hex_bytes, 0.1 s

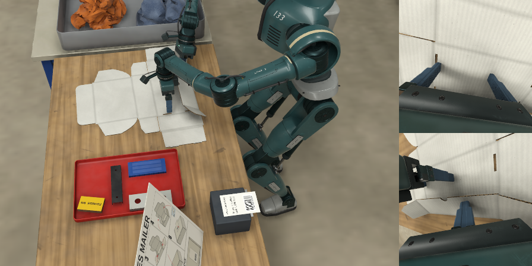R -75 1267 1385, -19 88 -43, -29 37 88, 0. L -126 1296 1261, -1 100 -2, -20 2 98, 110. Base. Camera 2112, 0 77 64, 100 0 0

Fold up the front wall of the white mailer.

801804808800800800FFF800800800800800800000800800800
